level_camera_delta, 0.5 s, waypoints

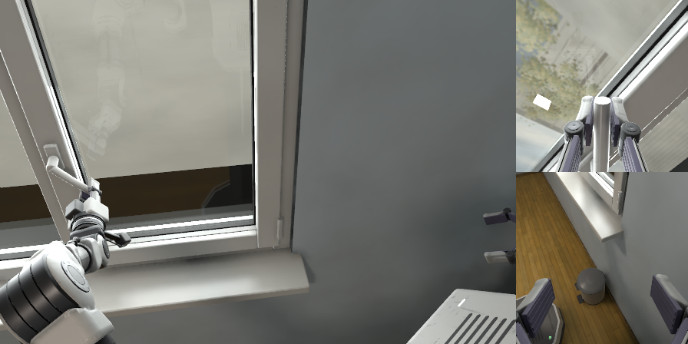R 480 786 684, -81 52 28, 31 -3 95, 96. L -392 760 814, -26 10 96, -75 60 -26, 15. Camera 2099, 0 66 75, 100 1 0

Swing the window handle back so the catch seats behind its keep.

R497499502500500500500 L451517498493499548485
